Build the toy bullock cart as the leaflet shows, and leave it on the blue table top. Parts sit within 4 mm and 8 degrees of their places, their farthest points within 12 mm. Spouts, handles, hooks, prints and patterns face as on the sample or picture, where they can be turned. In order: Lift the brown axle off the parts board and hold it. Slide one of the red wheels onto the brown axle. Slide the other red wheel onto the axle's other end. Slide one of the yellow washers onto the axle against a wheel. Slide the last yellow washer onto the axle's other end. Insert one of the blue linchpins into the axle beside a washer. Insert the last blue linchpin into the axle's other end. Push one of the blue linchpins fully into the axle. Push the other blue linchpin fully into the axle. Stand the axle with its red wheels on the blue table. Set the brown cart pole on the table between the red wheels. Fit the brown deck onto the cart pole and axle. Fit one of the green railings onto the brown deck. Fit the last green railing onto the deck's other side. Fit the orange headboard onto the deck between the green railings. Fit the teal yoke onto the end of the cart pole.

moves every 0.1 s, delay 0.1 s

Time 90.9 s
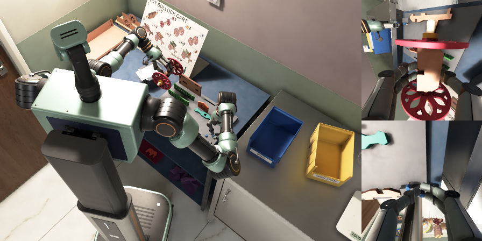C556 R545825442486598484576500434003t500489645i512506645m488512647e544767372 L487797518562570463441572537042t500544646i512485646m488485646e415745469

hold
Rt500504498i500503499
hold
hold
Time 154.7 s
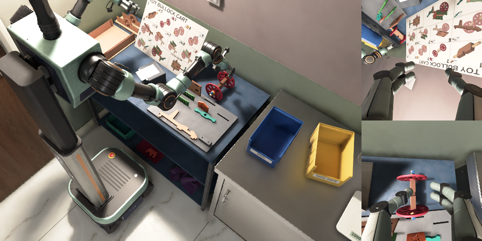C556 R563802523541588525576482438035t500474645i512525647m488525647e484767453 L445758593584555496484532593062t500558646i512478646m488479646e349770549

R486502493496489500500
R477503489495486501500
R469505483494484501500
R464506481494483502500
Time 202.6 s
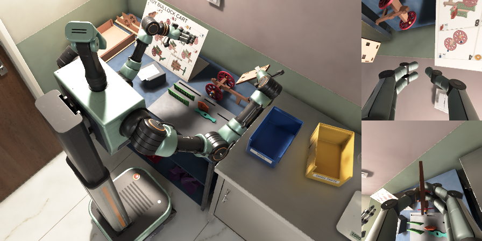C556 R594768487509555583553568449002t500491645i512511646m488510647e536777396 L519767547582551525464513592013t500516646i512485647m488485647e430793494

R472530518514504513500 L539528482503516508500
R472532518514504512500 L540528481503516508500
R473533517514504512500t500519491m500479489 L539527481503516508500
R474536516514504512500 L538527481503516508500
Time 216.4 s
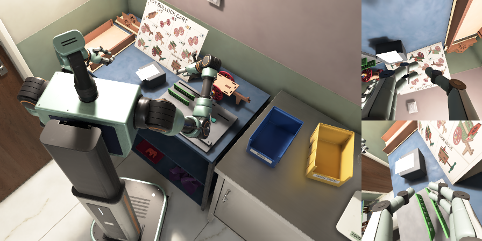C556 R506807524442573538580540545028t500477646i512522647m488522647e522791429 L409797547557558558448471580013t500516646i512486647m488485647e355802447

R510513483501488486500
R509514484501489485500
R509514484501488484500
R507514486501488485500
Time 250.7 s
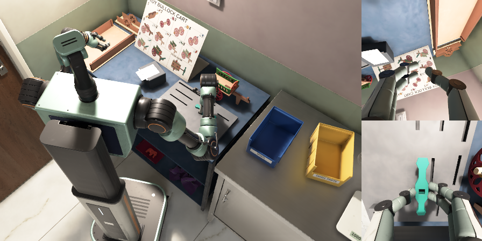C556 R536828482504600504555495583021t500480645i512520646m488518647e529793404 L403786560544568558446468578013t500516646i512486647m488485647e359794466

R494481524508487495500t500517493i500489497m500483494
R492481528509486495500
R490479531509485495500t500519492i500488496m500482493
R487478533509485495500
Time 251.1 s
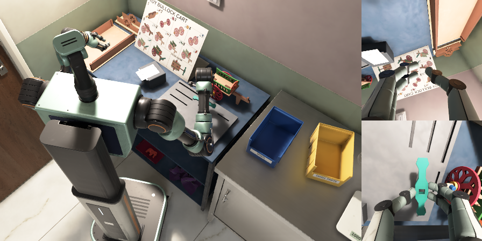C556 R534821492509598516539482590021t500481645i512520646m488518647e525795409 L403786560544568558446468578013t500516646i512486647m488485647e359794466

R484477536509485495500t500520491i500487495m500481492
R482477539508485495500
R481478539507485496500
R479478538506485496500
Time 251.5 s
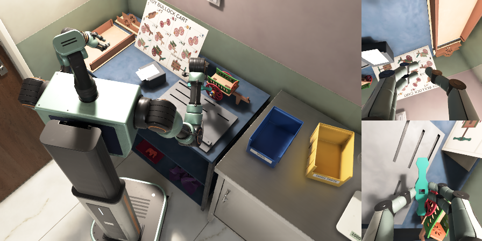C556 R527811509510595529516469594021t500481645i512520646m488518647e514797423 L403786560544568558446468578013t500516646i512486647m488485647e359794466

R476478539504484495500
R475479538503484495500
R474479537501483495500
R474481535500483495500
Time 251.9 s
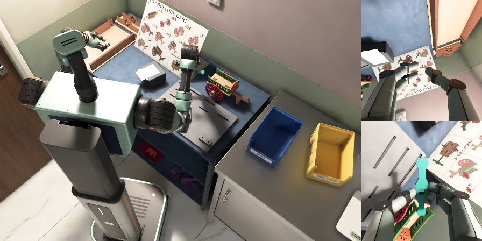C556 R517803527508593537491464593021t500481645i512520646m488518647e501794439 L403786561544568558446468578013t500516646i512486647m488485647e359794466

R475483532499484495500
R478486526498486494500
R485491516498489495500
R491495508499493497500t500521491i500486495m500480492
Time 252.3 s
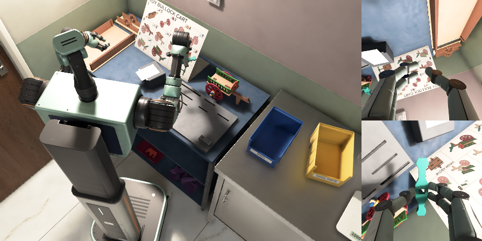C556 R507796540508593536467469589021t500481645i512520646m488518647e490786453 L402786561544568558446468578013t500516646i512486647m488485647e359794466

R497497502
hold
R501500498500500500500
hold
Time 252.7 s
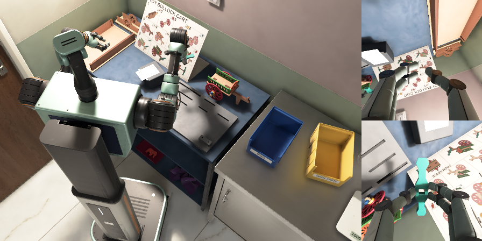C556 R506795541508593535463470588021t500481645i512520646m488518647e488784455 L402786560544568558446468578013t500516646i512486647m488485647e359794465

B500499499
B501494491
B501483476
B502471460
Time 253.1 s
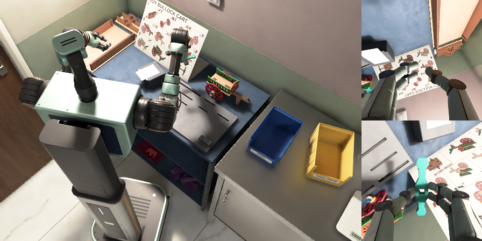C556 R509795540509593535465470589021t500481645i512520646m488518647e489784454 L406786561546568557448469579013t500516646i512486647m488485647e361794466

B502461447
B502454437
B502451432
B502451433
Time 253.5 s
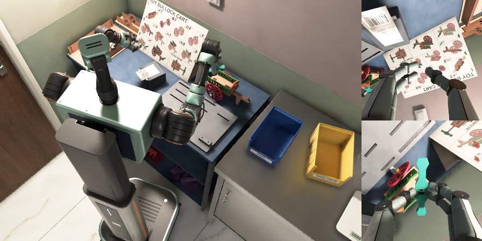C556 R551796520514593533480470593021t500481645i512520646m488518647e513784440 L453786558554569549462469587013t500516646i512486647m488485647e388794472

B501455437
B501462447
B501473460
B501484476
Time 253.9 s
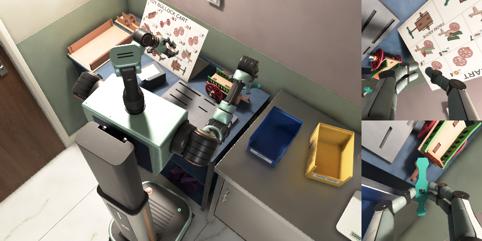C556 R589796491519593530497470595021t500481645i512520646m488518647e539784419 L499786546562569539478468592013t500516646i512486647m488485647e421794473

hold
hold
hold
hold
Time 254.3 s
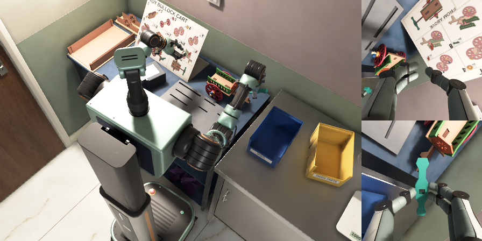C556 R593796487521593530499470595021t500481645i512520646m488518647e544784414 L504786544563568537480469593013t500516646i512486647m488485647e428794473

hold
hold
hold
hold
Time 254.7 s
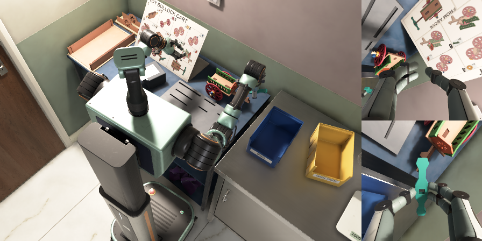C556 R593796487521593530499470595021t500481645i512520646m488518647e544784414 L505786544563568537480468593013t500516646i512486647m488485647e428794473

hold
hold
R500495499499498500500 L502499499497499500500
R500492499498495500500 L506500500494497500500
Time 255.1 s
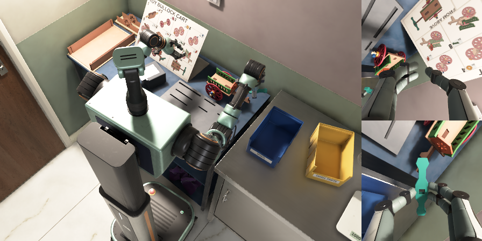C556 R593795487520593529498470596021t500481645i512520646m488518647e544784414 L505786544563569536479470593013t500516646i512486647m488485647e429794473

R500493500497490500500 L517503500489496500500
R500497501495486501500 L528506499485495499500
R500501503494483501500 L539509495484493499500
R500505505494482500500 L547511490483493500500
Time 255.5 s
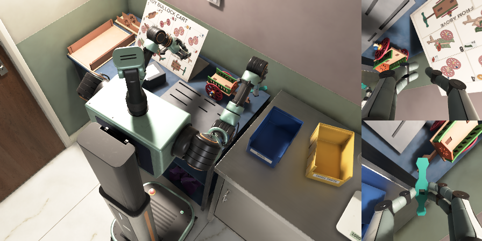C556 R593794488515595527483476596021t500481645i512520646m488518647e546782416 L513789544561574528473486595013t500516646i512486647m488485647e438791475

R500509506494482500500t500520492m500479491 L549512484483493500500
R499511506493482501500 L547512481483493500500
R498513506494483501500 L545513479483493499500
R498514507494483500500 L544514477483493499500
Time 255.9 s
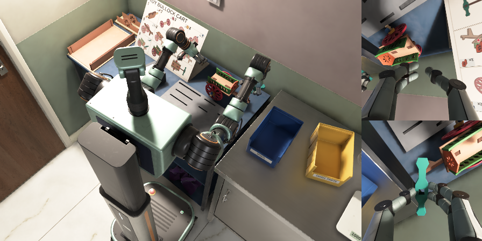C556 R593798491508598520458485590021t500481645i512520646m488518646e549777419 L534795537559579514463511592013t500516646i512486647m488485647e457786472

R498516508494482500500 L542516476483493499500
R498516507494482500500 L538517477483494499500
R498517506494483500500 L532518478482494499500
R498515505494483500500 L527519481483493499500
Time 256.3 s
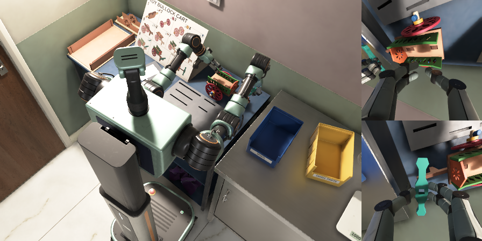C556 R592806494503599512436493576021t500481645i512520646m488518646e550773422 L553802527559581498455535582013t500516646i512486647m488485647e468779469

R498513504494483500500 L519520486484493499500
R498511502494485500500 L511521490485494499500
R499511500496490500500 L504519495490496500500
R499511499499495500500 L500515498495498500500
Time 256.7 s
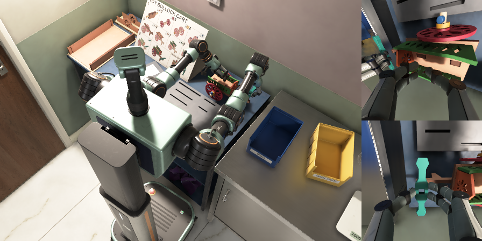C556 R592812496501600503420499560021t500481645i512520646m488518646e552768425 L560812521560578485448553567013t500516646i512486647m488485647e471775471

R499506499 L499507499
R499501498500500500500 L499501499
hold
hold
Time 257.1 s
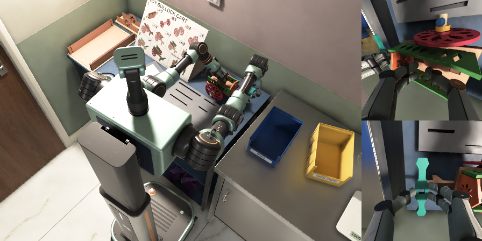C556 R592815496501600503418499558021t500481645i512520646m488518646e552767425 L561815521560578484447554565013t500516646i512486647m488485647e471775472

hold
L498503499
L498507499
L498509498
L499507498
